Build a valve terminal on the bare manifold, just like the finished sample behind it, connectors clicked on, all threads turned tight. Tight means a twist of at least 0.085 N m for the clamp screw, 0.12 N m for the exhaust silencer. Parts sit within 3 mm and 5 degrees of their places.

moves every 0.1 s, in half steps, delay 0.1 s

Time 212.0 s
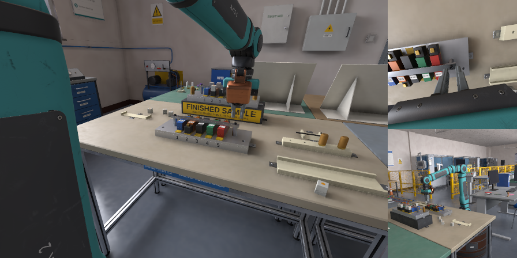C523 R545549396499600500597500477017

R580480481500428500500
R588492479500416500500
R590496480500412498518
R587498482500412498500
R585498480500414498500
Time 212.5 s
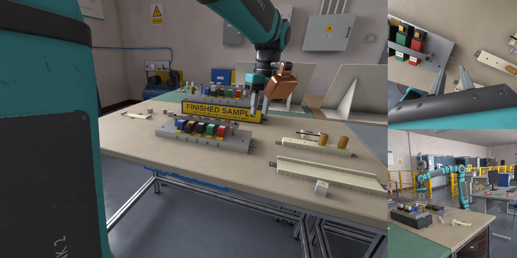C523 R564547392499600500593501538035

R586498481501414498500
R587498481501414498500
R587498481501412498500
R586498482500412500500
R586498481499414498500
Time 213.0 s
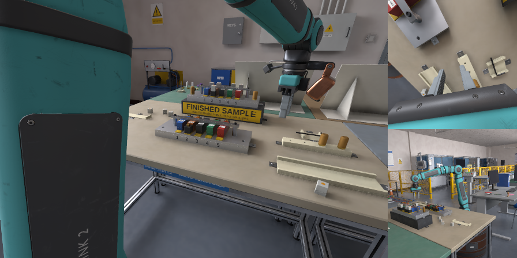C523 R583547388499600500549500587035

R585498480499414498500
R584498480501414497500
R584498481502412500500
R585500483502412500500
R585504483500412498500
